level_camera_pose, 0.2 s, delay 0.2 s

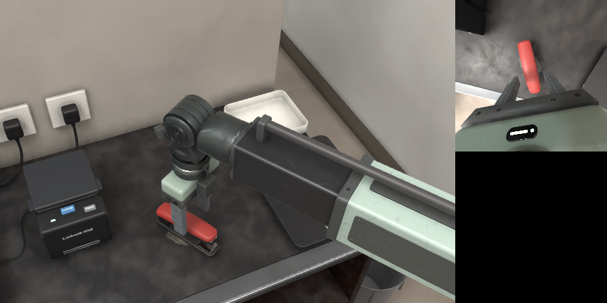R -42 860 615, 0 100 0, 58 0 81, 60. Camera 1737, 2 74 67, 100 -3 0
R490715404500600500558500581060

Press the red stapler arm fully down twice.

R496715399500600500558500581000
